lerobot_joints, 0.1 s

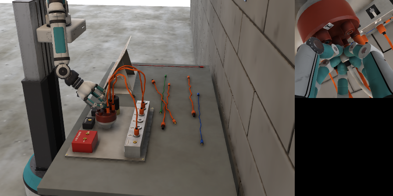R joints 70 60 98 90 46 -150, 428 -484 127, 76 0 -65, 65 0 76, 15, tips 0 -17 143, 12 -3 146, 10 11 143, -10 10 143, -11 -4 146. Torso joints 867. Base. Camera 771 -1884 832, -9 90 -42, 100 10 0
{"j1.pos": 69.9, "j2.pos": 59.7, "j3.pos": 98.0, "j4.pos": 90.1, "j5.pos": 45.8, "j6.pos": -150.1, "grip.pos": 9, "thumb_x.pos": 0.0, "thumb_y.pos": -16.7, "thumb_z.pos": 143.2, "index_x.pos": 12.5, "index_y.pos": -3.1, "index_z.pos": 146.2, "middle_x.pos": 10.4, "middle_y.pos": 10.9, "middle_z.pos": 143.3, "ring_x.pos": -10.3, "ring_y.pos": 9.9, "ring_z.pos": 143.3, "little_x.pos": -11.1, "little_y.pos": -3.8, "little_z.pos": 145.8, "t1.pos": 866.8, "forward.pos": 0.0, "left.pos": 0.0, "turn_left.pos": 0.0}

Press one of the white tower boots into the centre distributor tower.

{"j1.pos": 69.9, "j2.pos": 59.3, "j3.pos": 98.4, "j4.pos": 89.9, "j5.pos": 45.6, "j6.pos": -149.9, "grip.pos": 1, "thumb_x.pos": 0.0, "thumb_y.pos": -16.7, "thumb_z.pos": 142.2, "index_x.pos": 12.5, "index_y.pos": -2.1, "index_z.pos": 146.2, "middle_x.pos": 10.4, "middle_y.pos": 10.9, "middle_z.pos": 144.3, "ring_x.pos": -10.3, "ring_y.pos": 9.9, "ring_z.pos": 144.3, "little_x.pos": -11.1, "little_y.pos": -2.7, "little_z.pos": 145.8, "t1.pos": 866.5, "forward.pos": 0.0, "left.pos": -0.2, "turn_left.pos": 0.0}
